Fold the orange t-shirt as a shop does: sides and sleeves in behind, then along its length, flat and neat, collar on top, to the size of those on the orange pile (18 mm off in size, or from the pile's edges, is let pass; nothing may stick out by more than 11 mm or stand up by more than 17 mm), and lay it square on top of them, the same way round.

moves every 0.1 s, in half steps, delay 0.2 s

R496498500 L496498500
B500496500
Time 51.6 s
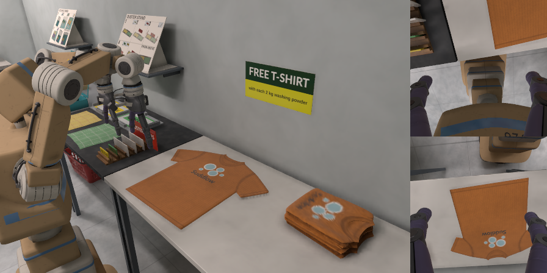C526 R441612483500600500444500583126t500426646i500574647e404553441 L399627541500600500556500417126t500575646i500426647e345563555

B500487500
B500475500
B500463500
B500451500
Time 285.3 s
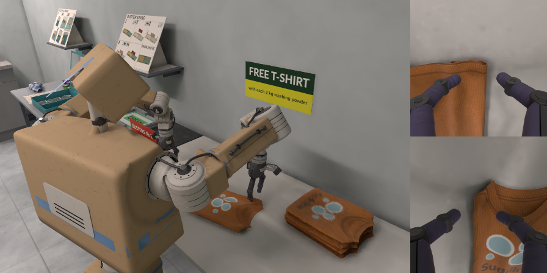C526 R539682496496600499446497416049t500467646i500533647e539589446 L450683555501600496556503583049t500533646i500468647e402587540

R496476498501490502500 L499474498
R495474499503488501500 L497476499
R493476500504486500500 L499478498500502500500
R485476502506482499500 L497478499502504499500
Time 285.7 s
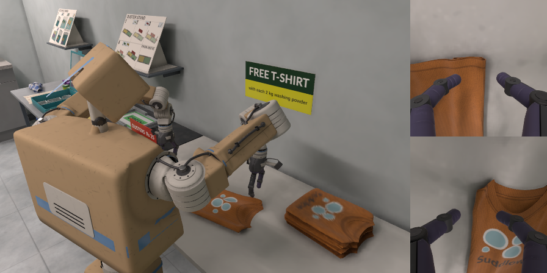C526 R539677496496600499453497412049t500467646i500533647e538586445 L450677556501600496556503583049t500533646i500468647e402584539

R480476505507480500500 L497478499503506501500
R474476506509478499500 L496478500504508500500
R471478505511476498500 L497478499504510500500
R466478508513474499500 L497478499504512500500
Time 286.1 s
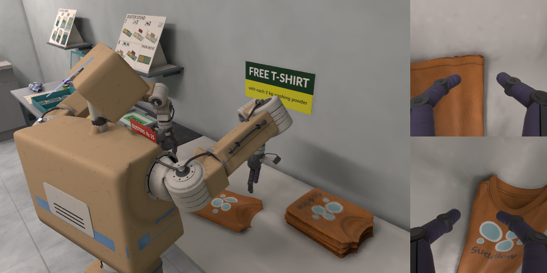C526 R536672497496600503464501407049t500467646i500533647e539582443 L450673556501600497558502581049t500533646i500468647e401582539

R462476510515472498500 L497478499505512501500
R460476511517470497500 L497480499505512501500
R458478511517470497500 L496480498505514501500
R454480513516468495500 L496480500504516500500
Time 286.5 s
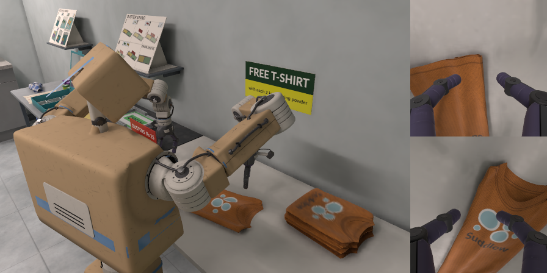C526 R529668499496599511482510402049t500467646i500533647e540579440 L450669557501600501565499576049t500533646i500468647e400578538

R455480514518470494500 L496482500504514500500
R470488508511482496500 L497488499504508500500
R489494502504492500500
hold
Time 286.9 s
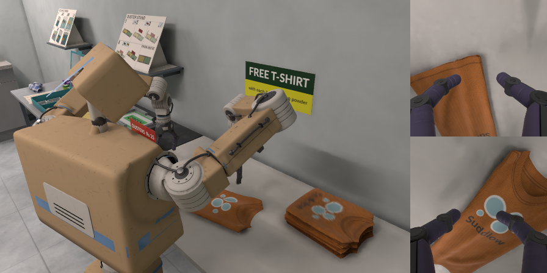C526 R521664503496597522505522403049t500467646i500532647e540576438 L449666557501600504572497569049t500533646i500468647e400575537

hold
L496498498
L496498498
hold
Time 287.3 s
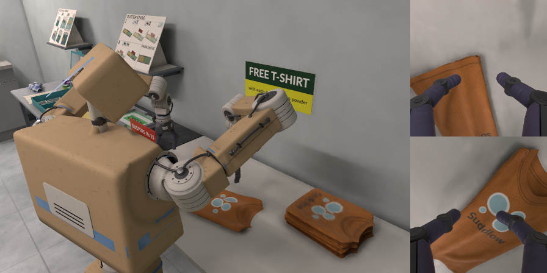C526 R519664503495597524509524403049t500467646i500532647e540576438 L450665557501600505573496568049t500533646i500468647e400574536

Re508528507
Re520548502
Re519558505
Re510554510
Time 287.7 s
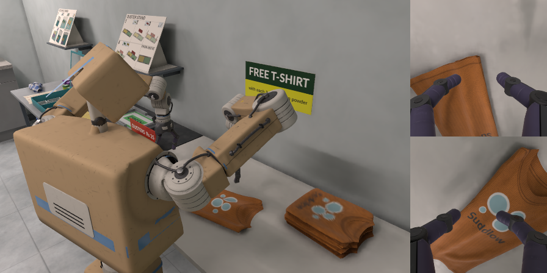C526 R519664503495597524509524403049t500467646i500532647e541578438 L449665557501600505573496568049t500533646i500468647e400574536

Re509554508
R488494503503494498500 L496494498501504502500
R470490508510482494500 L496490498503510501500
R455484514517472490500e495484503 L497486499505514501500
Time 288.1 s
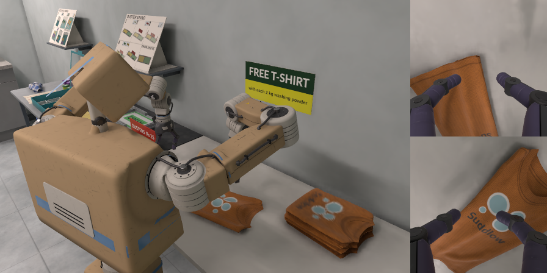C526 R519664503495597524509524403049t500467646i500532647e544589438 L450665557501600505573496568049t500533646i500468647e400574536

R449484516520468491500 L497484499505516501500
R451486515519468489500 L497484499505514501500
R452488516519470489500 L497488499505514501500e502500499
R454490517517472490500 L497490499505514501500e503504501
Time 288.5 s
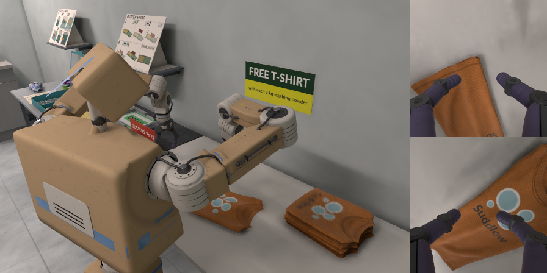C526 R512662506496594533526533409049t500467646i500532647e544588439 L449663557500600508579495561049t500533646i500468647e400572535

R456492516516472488500 L499492498505514501500e506502499
R458494515515472486500 L499492498505514501500e507498496
R458496515515474486500 L499492498505512501500
R458496515515474486500 L499492498504512502500
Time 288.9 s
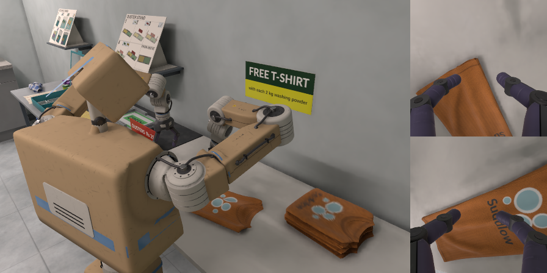C526 R503660510495590543548540422049t500467646i500532647e541587442 L449661557500599512585494553049t500533646i500468647e399572535

R456496516517474485500 L502492499504512502500
R456496516517474485500 L502494499504512502500
R454496517517476485500 L501494497504512502500
R456496516516476484500 L501494497504514502500
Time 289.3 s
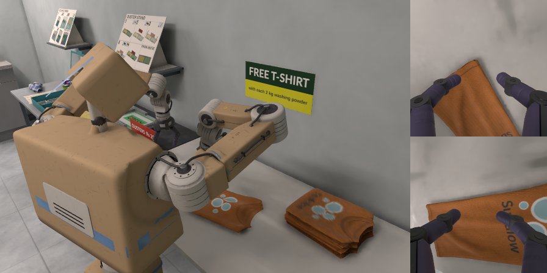C526 R494659514495585552566542437049t500467646i500532647e538588446 L450660558500599515589493544049t500533646i500468647e400570534

R454496517516476484500 L501494497504512502500
R455496519515476482500 L501494497504512502500
R455496519515478482500 L501494497506512503500
R455496519517478481500 L503494498506512503500
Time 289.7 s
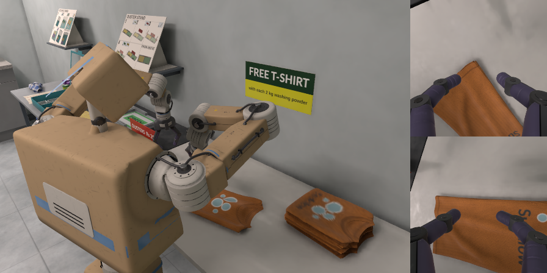C526 R485659519495579561580540455049t500467646i500532647e533588451 L450659558500598517593494536049t500533646i500468647e401569533

R455498519517478481500 L503494498504512502500
R455498519517478481500 L502494496502512503500
R454496520517480481500 L501496497504512502500
R454496520517480481500 L502496496505512504500e509508499
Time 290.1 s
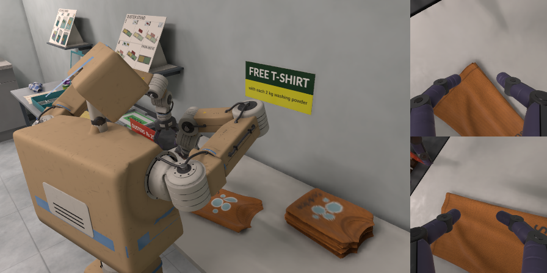C526 R476659523495573568591532473049t500467646i500532647e526589456 L451659558499598521596495527049t500533646i500468647e402568532

R454498520516480479500 L502496496505512504500
R455498522516482479500 L505496497504512502500
R455498522516482479500 L505496497504512502500
R455498519517482478500 L504496495502512503500
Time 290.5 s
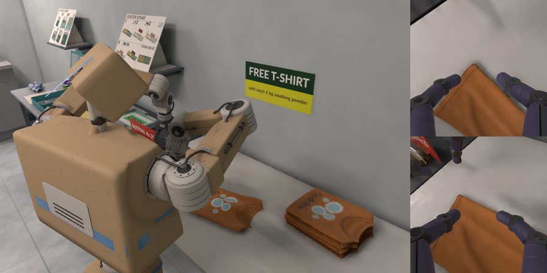C526 R466659529494566575597520490049t500467646i500532647e518590461 L451658558498597523598497519049t500533646i500468647e403569531

R455498519516482477500 L504496495503512505500
R462498515512486481500 L502496496504510502500
R481496507507494492500
L501498497500502500500
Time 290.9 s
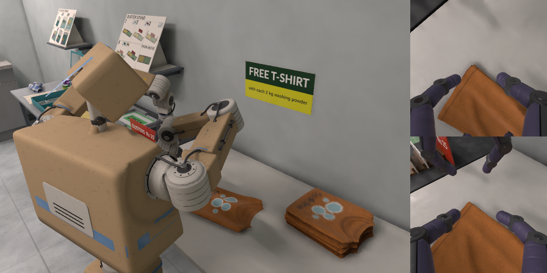C526 R457659534494558581600504505049t500467646i500532647e509591466 L453658558498597526600499510049t500533646i500468647e405568530

L501498497
hold
hold
hold
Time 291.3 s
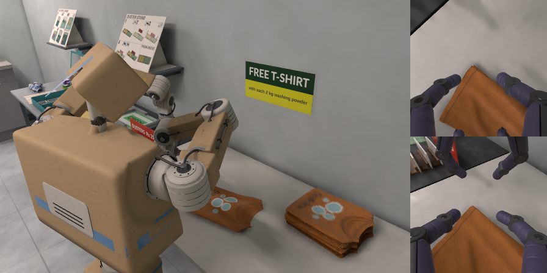C526 R454659535494556583600500507049t500467646i500532647e506591467 L453658558499596526600500507049t500533646i500468647e405568530

R500496496
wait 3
B499501498
B497503490
B494505478
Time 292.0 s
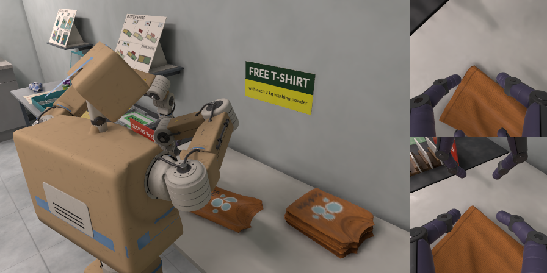C526 R454658535494556583600500507049t500467646i500532647e506591466 L453658558499596526600500507049t500533646i500468647e405568530

B491509464
B488513452
B485515442
B483517434
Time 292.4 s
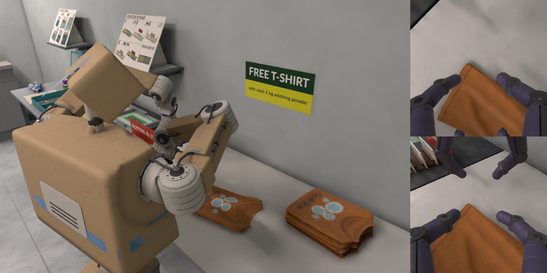C526 R458659532499556583600500501049t500467646i500532647e505591461 L457658555500596526600500501049t500533646i500468647e407568530

B481520426
B481521423
B480522420
B480521420
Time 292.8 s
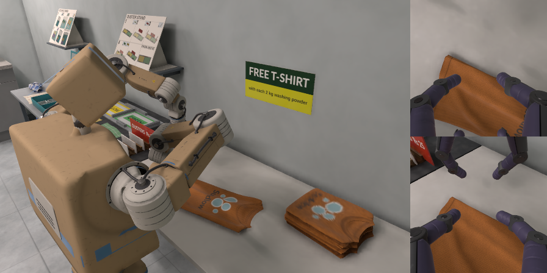C526 R466658523514556582599500483049t500467646i500532647e499591444 L470658545505596526599500483049t500533646i500468647e416568530

B481519425
B482519430
B484517437
B486514446
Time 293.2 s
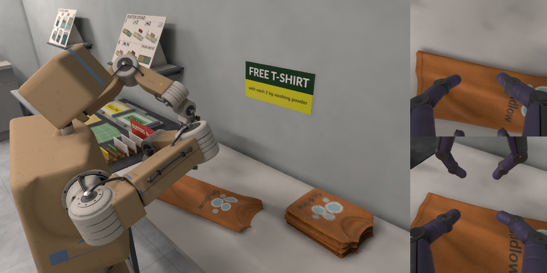C526 R474658510532556576592500461049t500467646i500532647e489591425 L483658531511596524592500461049t500533646i500468647e427568528

B488511456
B492508470
B495505482
hold
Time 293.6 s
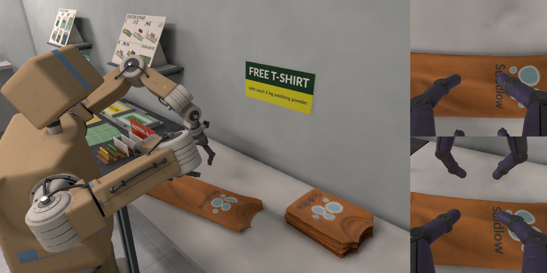C526 R477658500544556570585500447049t500467646i500532647e478591414 L489658519514596522585500447049t500533646i500468647e434568525

hold
hold
R498510497 L498508497 B500500500
R497522495 L498522497
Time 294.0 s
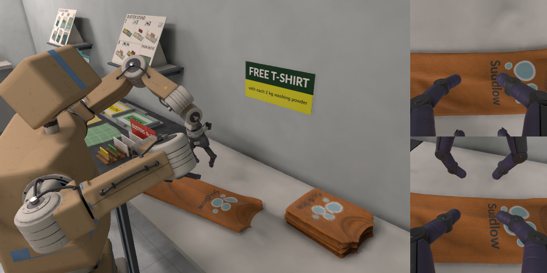C526 R478659497546556569583500444049t500467646i500532647e476591411 L490658516515596522583500444049t500533646i500468647e436568524

R497532495 L498532497
R499538494 L500536496
R499540494 L500540496e520542502
R498542492 L500542496e518542503
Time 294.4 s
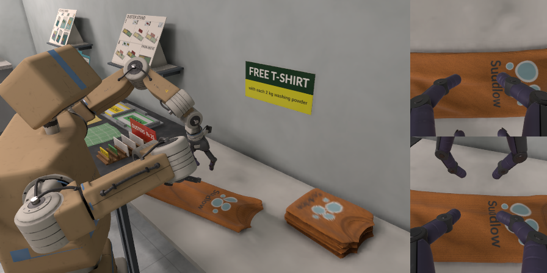C526 R478663497547556569583500444049t500467646i500532647e476594412 L490663516515596522583500444049t500533646i500468647e437571524

R499542494e505536497 L498542497502500499500e516536500
R497542495e508544491 L500542496
R498540492e506540490 L500538496
R499538494e501532495 L500536496
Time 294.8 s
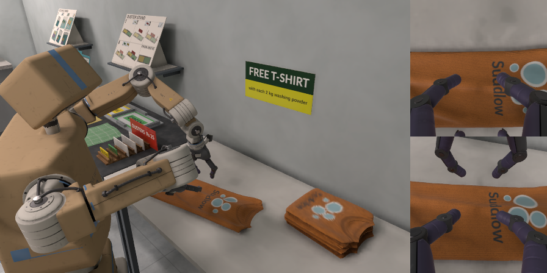C526 R478672496547556569583500444049t500467646i500532647e477600412 L491672516515596522583500444049t500533646i500468647e440578525

R498536497e500536493 L498534497
R496532498e503538489 L499532498
R500528496e503532489 L497528499
R498524497e500522496 L496526498
